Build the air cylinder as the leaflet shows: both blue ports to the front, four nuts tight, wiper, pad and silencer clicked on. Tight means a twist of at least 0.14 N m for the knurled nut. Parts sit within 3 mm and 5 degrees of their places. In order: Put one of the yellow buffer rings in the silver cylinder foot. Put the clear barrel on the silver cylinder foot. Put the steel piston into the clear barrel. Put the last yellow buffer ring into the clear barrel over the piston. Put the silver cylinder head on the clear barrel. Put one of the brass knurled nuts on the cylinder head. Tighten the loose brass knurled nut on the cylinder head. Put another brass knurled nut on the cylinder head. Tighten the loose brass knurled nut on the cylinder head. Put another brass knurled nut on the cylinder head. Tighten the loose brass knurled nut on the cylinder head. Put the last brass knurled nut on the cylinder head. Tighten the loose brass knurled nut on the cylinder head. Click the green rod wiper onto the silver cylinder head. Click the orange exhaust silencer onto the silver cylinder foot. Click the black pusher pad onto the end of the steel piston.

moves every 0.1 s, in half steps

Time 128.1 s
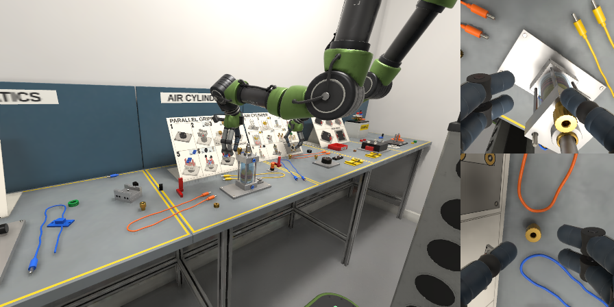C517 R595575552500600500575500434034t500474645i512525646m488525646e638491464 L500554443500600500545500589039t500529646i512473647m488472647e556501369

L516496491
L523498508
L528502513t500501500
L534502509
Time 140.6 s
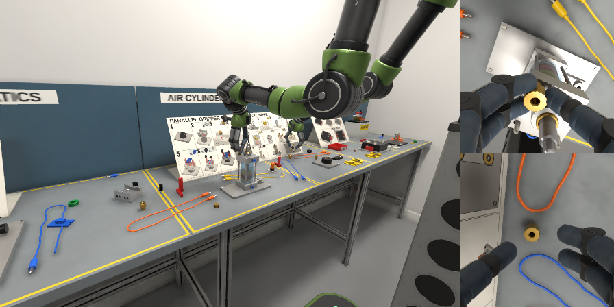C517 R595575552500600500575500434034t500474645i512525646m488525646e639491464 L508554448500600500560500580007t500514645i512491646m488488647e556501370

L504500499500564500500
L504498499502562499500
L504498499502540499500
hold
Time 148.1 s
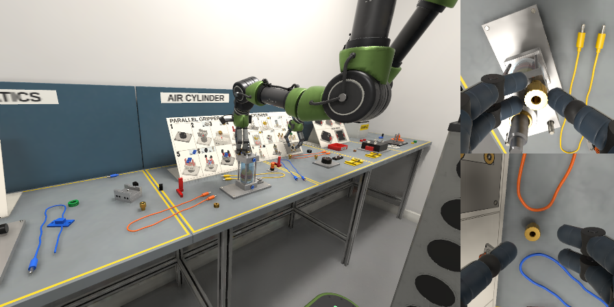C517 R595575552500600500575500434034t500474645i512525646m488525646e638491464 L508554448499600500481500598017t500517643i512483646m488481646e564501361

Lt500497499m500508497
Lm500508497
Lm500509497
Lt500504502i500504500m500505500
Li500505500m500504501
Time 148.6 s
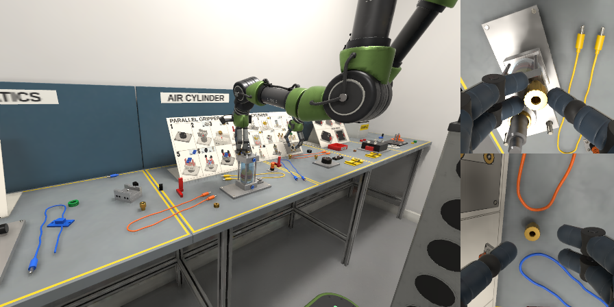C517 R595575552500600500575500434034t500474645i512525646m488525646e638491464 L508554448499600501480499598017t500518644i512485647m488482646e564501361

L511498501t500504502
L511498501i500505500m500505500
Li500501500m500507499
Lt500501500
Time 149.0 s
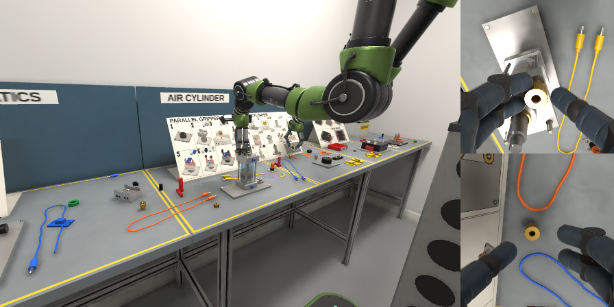C517 R595575552500600500575500434034t500474645i512525646m488525646e639491464 L508553448499600501480499598019t500521646i512487647m488482648e564501361

L511504501m500508499
hold
Lm500509499
L509504502499500498500
Lm500510498
Lm500511498
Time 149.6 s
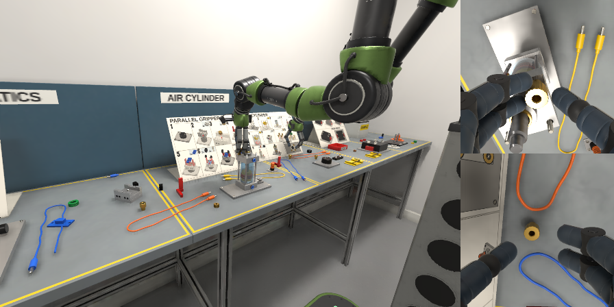C517 R595575552500600500575500434034t500474645i512525646m488525646e638491464 L508553448499600500480500598018t500521646i512487647m488484649e564501361

hold
Lm500511498
L511504503500504500500t500499499i500502499m500507497
L511504503500530500500t500492498i500507498m500512495
L513504501499560498500t500484494i500513495m500519492
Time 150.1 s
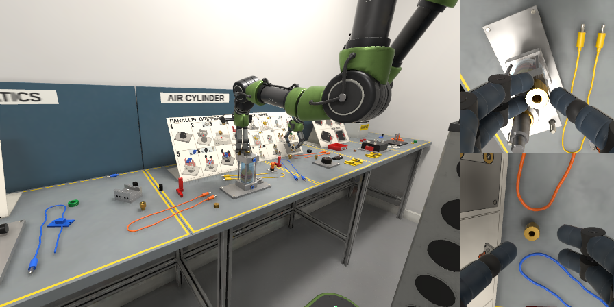C517 R595575552500600500575500434034t500474645i512525646m488525646e638491464 L508554448499600500488500599013t500517644i512489646m488486648e564501362

L513502501499584498500t500478490i500519492m500525489
L513502501501594498500t500479490i500519491
L508500500501592498500i500521490m500519491
L504500501501584498500i500522489m500516492
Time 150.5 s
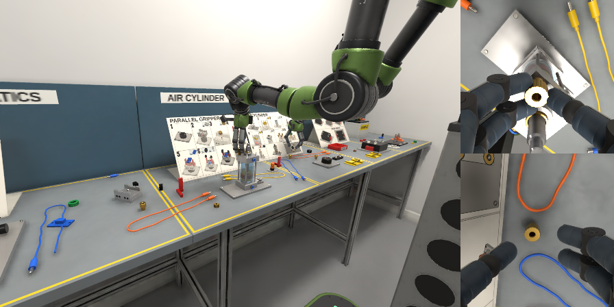C517 R595575552500600500575500434034t500474645i512525646m488525646e639491464 L509554448499600499534501594007t500515643i512487647m488495646e561501365

L502500501501576498500i500524488m500514493
L501500504502568499500i500525488m500511495
L501500504501548498500
Li500526487m500508496
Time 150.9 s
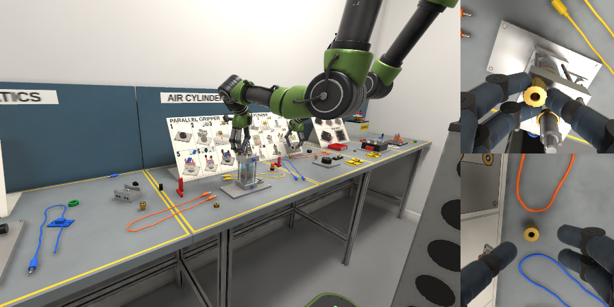C517 R595575552500600500575500434034t500474645i512525646m488525646e639491464 L509554448499600500563501578004t500514643i512486647m488498645e557501370

L501498502502514499500
hold
Li500528486m500507497
hold
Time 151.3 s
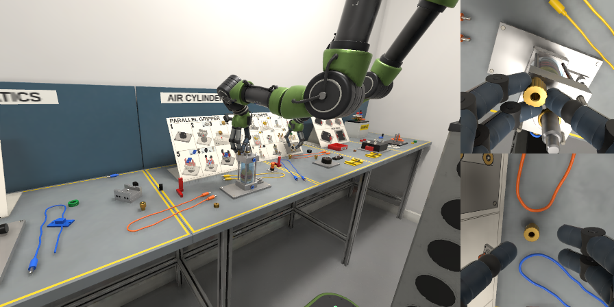C517 R595575552500600500575500434034t500474645i512525646m488525646e639491464 L509554448499600500565501576004t500514643i512486647m488498645e556501370

Lt500486494i500521490m500505498
Lt500495498i500508497m500502499
L501496502t500501500i500499500m500499500
L502496501t500502500i500498500m500498500
L506490498t500503500i500498500m500497500
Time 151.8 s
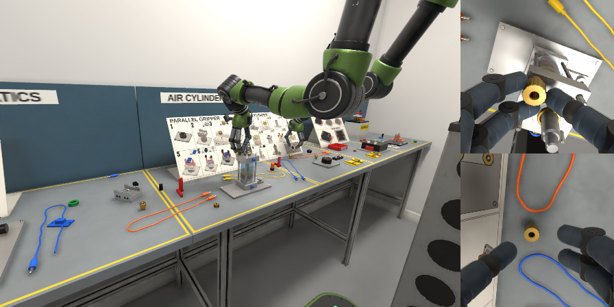C517 R595575552500600500575500434034t500474645i512525646m488525646e639491464 L509554448499600500565500576009t500516643i512483648m488496645e556501370

L505472496t500504500i500498499m500496499
L503450497t500502500i500498499
L501434498t500499500m500497499
L501434498t500497500i500498499m500496500
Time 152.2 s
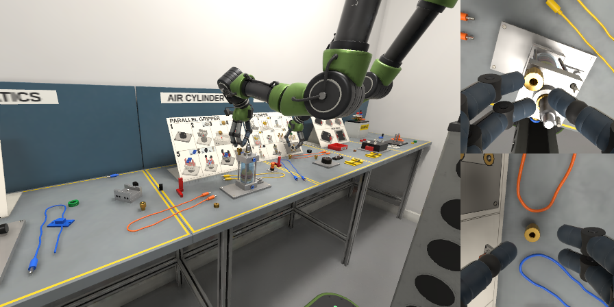C517 R595575552500600500575500434034t500474645i512525646m488525646e639491464 L510547448499600501566500575014t500517643i512481647m488492644e556501370

L501452498t500500501i500499500m500490501
Lt500502502m500490502
Lt500503502
L501496498t500503501i500501500
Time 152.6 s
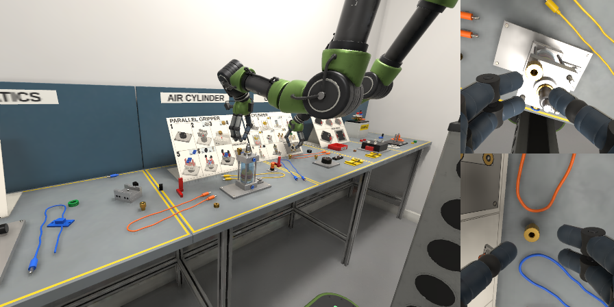C517 R595575552500600500575500434034t500474645i512525646m488525646e639491464 L510542448499600500566500575021t500519645i512480647m488482646e556500371

Lm500498501
hold
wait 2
R493512498500516500500
R487526499500530500500
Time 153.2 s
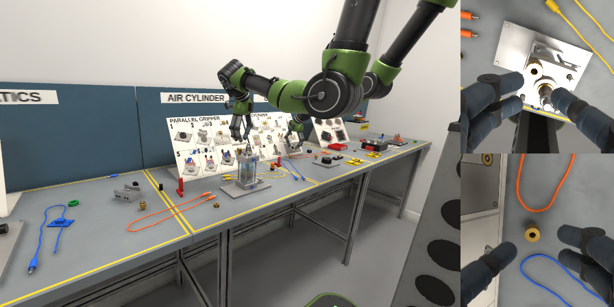C517 R595576552500600500572500431034t500474645i512525646m488525646e638491464 L510542447499600500566500575022t500520645i512480647m488481647e556500371

R481534499502538499500
R481534499502538501500
R485522498502528501500
hold
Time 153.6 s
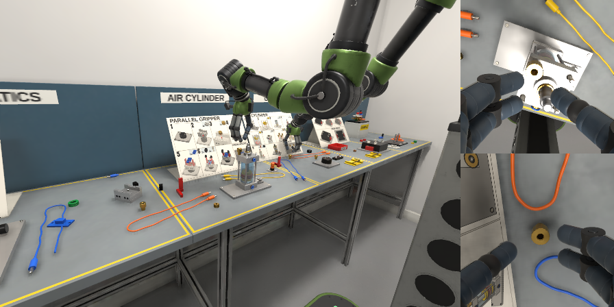C517 R592581552500600500558500419034t500474645i512525646m488525646e635489466 L510542448499600500566500575022t500520645i512480647m488481647e556500371

hold
hold
hold
hold
R499520496
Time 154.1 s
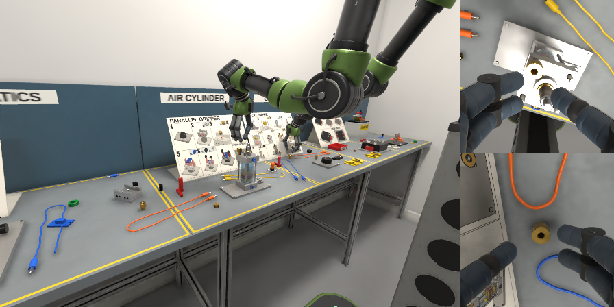C517 R592581552500600500557500418034t500474645i512525646m488525646e635489466 L510542447499600500566500575022t500520645i512480647m488481647e556500370

R496540495
R496550495
R499546496
R501532496
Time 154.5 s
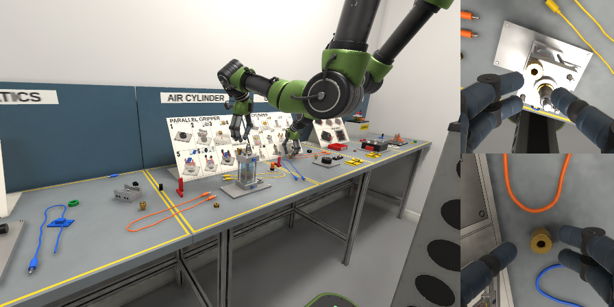C517 R591588552500600500557500418034t500474645i512525646m488525646e632486471 L510542448499600500566500575022t500520645i512480647m488481647e556500371

hold
hold
hold
hold
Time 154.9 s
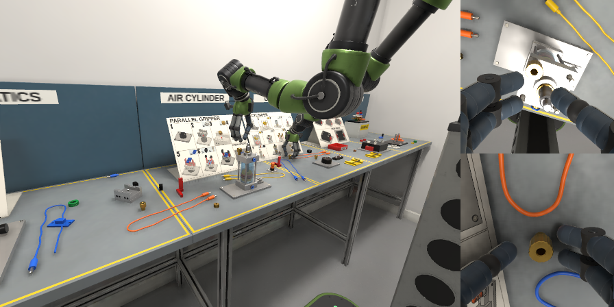C517 R591591551500600500557500418034t500474645i512525646m488525646e631484473 L510542448499600500566500575022t500520645i512480647m488481647e556500370

hold
hold
hold
Rt500507500i500492500m500492500
Rt500511500i500489500m500488500
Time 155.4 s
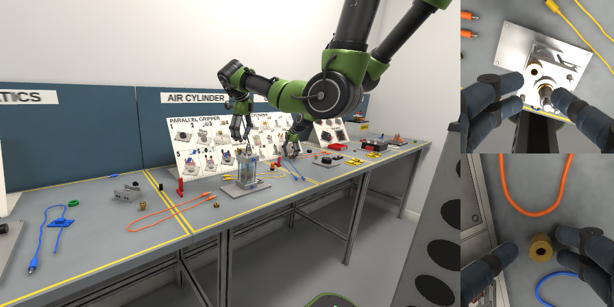C517 R591591551500600500557500418028t500477645i512522646m488522647e631484473 L510542448499600500566500575022t500520645i512480647m488481647e556500371

Rt500511500i500488500m500488500
Rt500503500i500499500m500499500
Rt500504499i500496499m500497499
Rt500507497i500494498m500495498
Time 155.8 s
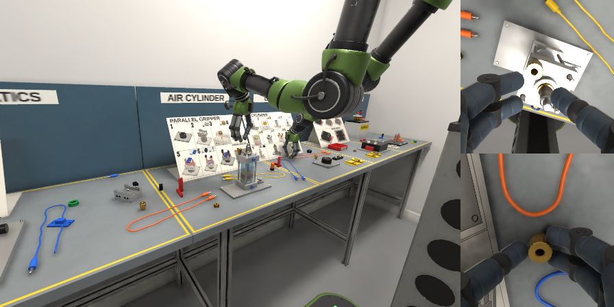C517 R591591551500600500557500418014t500485645i512516646m488515646e631484473 L510542447499600500566500575022t500520645i512480647m488481647e556500370

Rt500505498i500495498m500495498
Rt500504499i500495499m500496499
R501486498t500505498i500494498m500496499
R501468498t500507498i500493498m500495499
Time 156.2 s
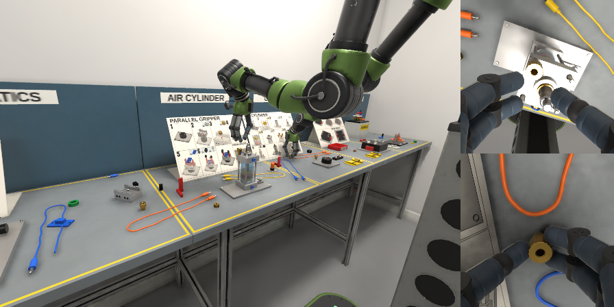C517 R591590551500600500557500418011t500486644i512514646m488513646e631484473 L510542448499600500566500575022t500520645i512480647m488481647e556500370

R501454498
R501448498
R503454497m500495498
hold
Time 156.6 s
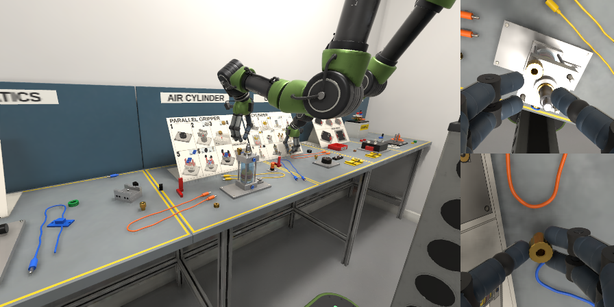C517 R591583551500600500557500418010t500486645i512514646m488513646e634489466 L510542447499600500566500575022t500520645i512480647m488481647e556500371

hold
hold
hold
hold
hold
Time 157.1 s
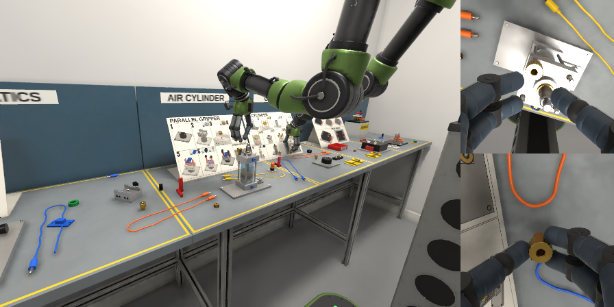C517 R591582551500600500557500418010t500486645i512514646m488512646e635489465 L510542448499600500566500575022t500520645i512480647m488481647e556500371

R505484480499484498500 L485496504506502507500
R510470460499466498500 L464494512512502513500
R507454429499448498500 L436490522520504521500
R500446402499436498500 L413488530529504529500
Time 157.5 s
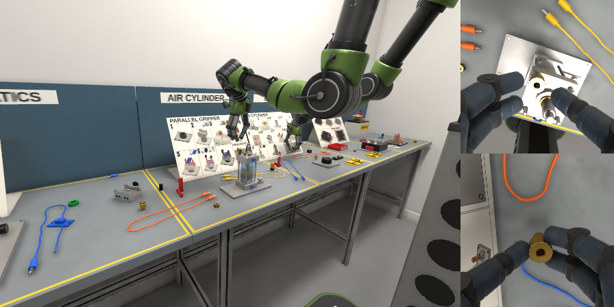C517 R592578547501600500568499426010t500486645i512514646m488512646e638493460 L505542450494600505567500575022t500520645i512480647m488481647e555500371

R484444382499430498500t500508497i500492497m500494498 L396486535532506535500
R471446373499430498500t500509496i500491496m500493497 L386484540536506540500
R459450368498434499500t500510496i500490496m500492497 L381484541538506541500
R451454368498438499500 L381486541538506541500
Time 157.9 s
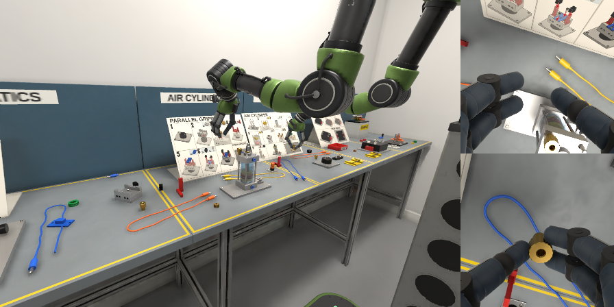C517 R588570528502600501590499456009t500487644i512514646m488512646e644498444 L487539456476594525569499572022t500520645i512480647m488481647e552500373

R445458368498436499500 L385486540536506540500
R443462368498434499500 L392486538533506537500
R441464369498430499500 L413488530529504531500
R441464369498430499500 L434490522523502525500
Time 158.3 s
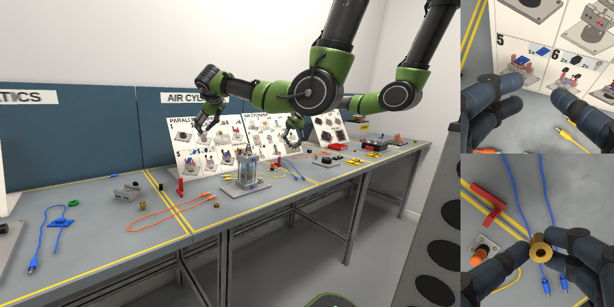C517 R579564507503600501600497491009t500487644i512514646m488512646e646500435 L469537464460581542572499570022t500520645i512480647m488481647e547499375

R437464370497428497500 L460494513515502517500
R433464371497428497500
R426466375498426499500
R421468379498424499500
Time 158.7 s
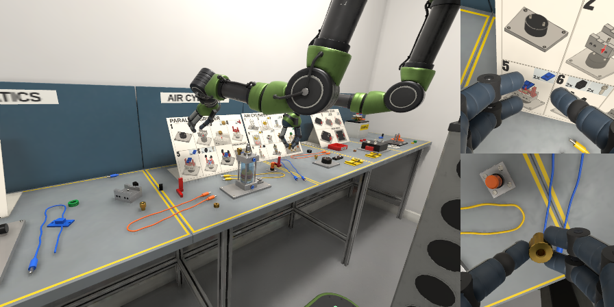C517 R569558487504600502595496530009t500487644i512514646m488512646e646500432 L464536465455575548572500569022t500520645i512480647m488481647e546499375

R414470383498416499500
R409472388498408499500
R402474392496402499500
R397476396496400499500
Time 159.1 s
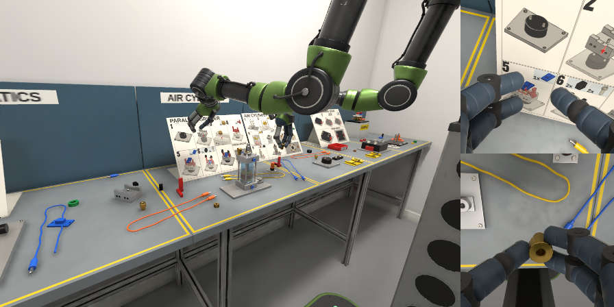C517 R554554470503600504571495571009t500487644i512514646m488512646e639499434 L464536466455575548572500569022t500520645i512480647m488481647e546499375

R393476399496400499500
R392478401496400499500
R393478407496402499500
R399478412496408499500
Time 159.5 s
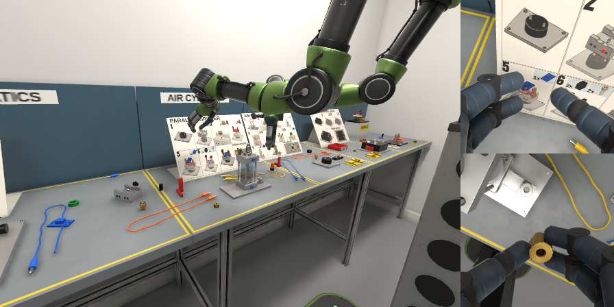C517 R537551455502600504523496597009t500487644i512514646m488512646e621494438 L464537466455575548572500569022t500520645i512480647m488481647e546499375

R415480426498424501500
R436484441498442501500
R463490465498464501500
Rt500506498i500493497m500496498
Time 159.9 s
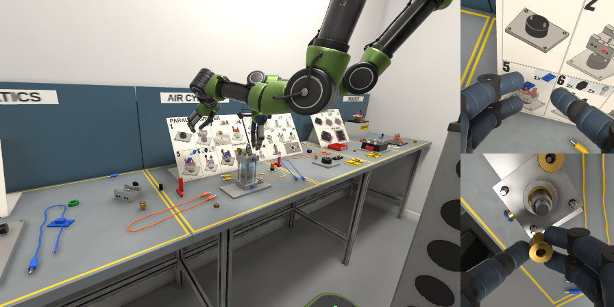C517 R525549445501600503487497599009t500487644i512514646m488512646e606486437 L464537465455575548572500569022t500520645i512480647m488481647e546499375

R496496493
hold
Rm500496499
hold
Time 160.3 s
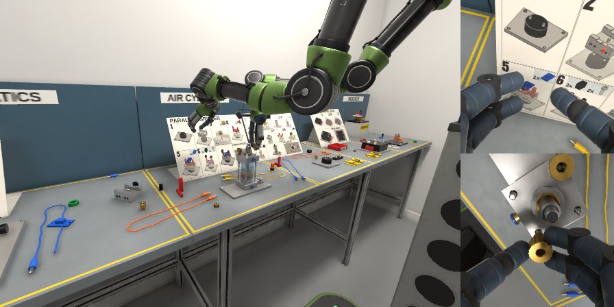C517 R524548444501600502484498599010t500486645i512514646m488512646e604486437 L464537466455575548572500569022t500520645i512480647m488481647e546499375

hold
R506502500500498500500
R508508500
R508516500 L504498499
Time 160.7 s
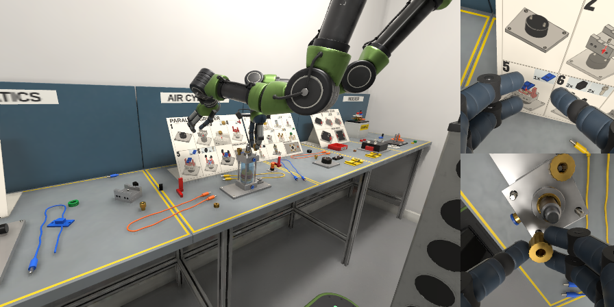C517 R524549444501600502483498599010t500486645i512514646m488512646e604486437 L464537465455575548572500569022t500520645i512480647m488481647e546499375

R506522500
R504524501
R504522499500506500500
R502516499501534502500
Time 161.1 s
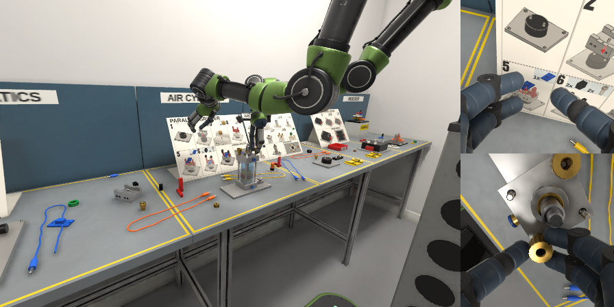C517 R525552444501600502484498599010t500486645i512514646m488512646e604486438 L464537465455575548572500569022t500520645i512480647m488481647e546499375

R500508500501568502500
R500502500501596502500
R498500501499604502500t500508497i500493498m500494498
R498500501499578502500t500509496i500492497m500493497
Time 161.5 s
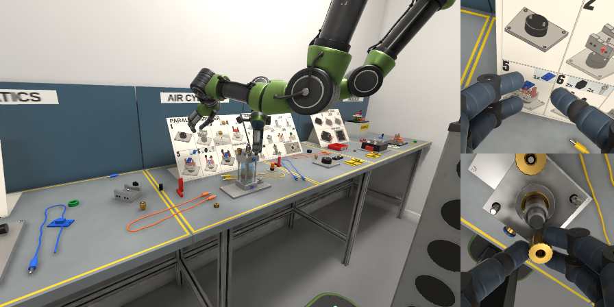C517 R525554444502600502526497597010t500486645i512514646m488512646e611490436 L464537465455575548572500569022t500520645i512480647m488481647e546499375

R500500500499546502500t500510496i500491497m500492497
R500500500
hold
hold
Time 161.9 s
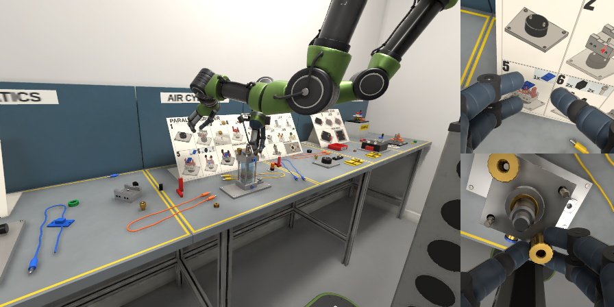C517 R524554444502600501544498590009t500487644i512514646m488512646e614491435 L464537465455575548572500569022t500520645i512480647m488481647e546499375

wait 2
Rt500507498i500493498m500494498
R500498500500500500500t500502499i500498499m500498499
Rt500499500i500501500m500501500
R507500504t500498500i500502500m500502500
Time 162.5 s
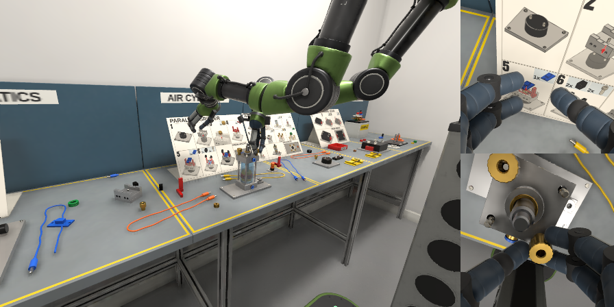C517 R524554444502600501544498590012t500485644i512515646m488513646e614491435 L464537465455575548572500569022t500520645i512480647m488481647e546499375

R538498525499500502500t500497500i500503500m500503500
R569496545497500505500t500496500i500504500m500504500
R560498546t500488500i500511500m500513500
R532498535t500493499
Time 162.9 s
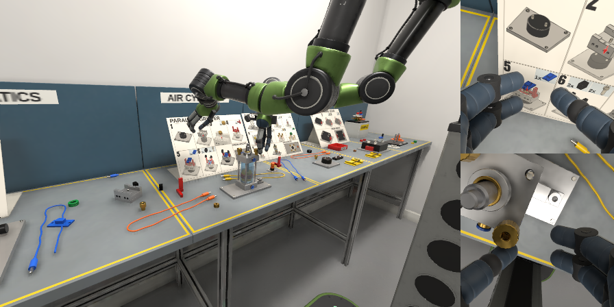C517 R531553449500600500544500590031t500473645i512522646m488521646e621494436 L464537465455575548572500569022t500520645i512480647m488481647e546499375

R501498512t500493499i500508501
R485500492m500505501
R477500484
R472498487i500501500
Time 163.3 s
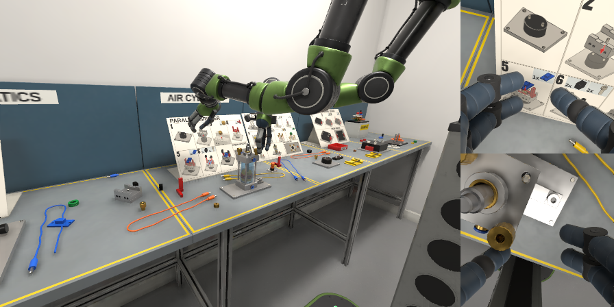C517 R530553449500600500544500590043t500467645i512527647m488528647e620494436 L464537466455575548572500569022t500520645i512480647m488481647e546499375

R470498496
R472498504t500502501
R477498500t500503501
R483498492t500504501
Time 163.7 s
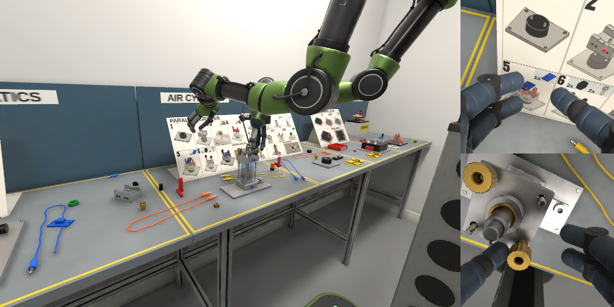C517 R525553449500600500544500590044t500467646i512528647m488528647e616492437 L464537465455575548572500569022t500520645i512480647m488481647e546499375

R511498478t500504500
R539498475
R558498499
R559498525
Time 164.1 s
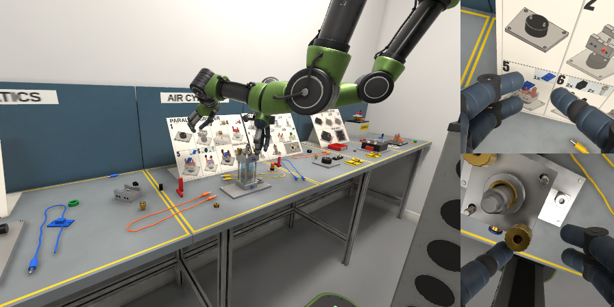C517 R530553446500600500545500590041t500470646i512528647m488528647e619494435 L464537465455575548572500569022t500520645i512480647m488481647e546499375

R532498535
R507500525
R487500506
R482500488
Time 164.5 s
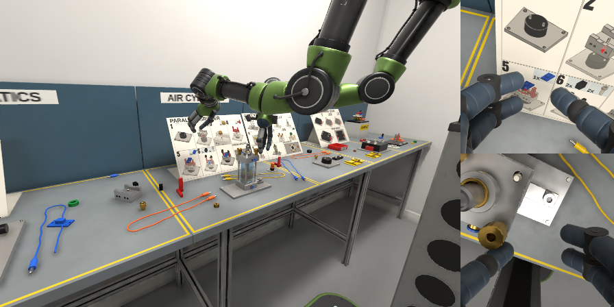C517 R532553450500600500544500590039t500472645i512528647m488528647e621494436 L464537466455575548572500569022t500520645i512480647m488481647e546499375

R479498483
R472498487
R468498496t500497500
R466498505
